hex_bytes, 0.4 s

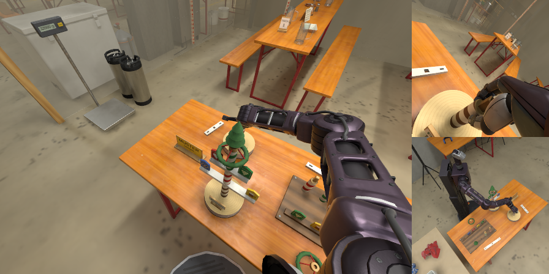R 165 574 533, -1 100 2, 38 -2 93, 20, tips 14 23 104, 20 56 105, 6 56 105, -8 36 47, -18 35 43. Base. Head -13 50. Camera 703, 0 76 65, 100 0 0

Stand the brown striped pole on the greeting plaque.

800800800800800800E987DB6C98748188AB8318068A383E800800800800800800800800800800800
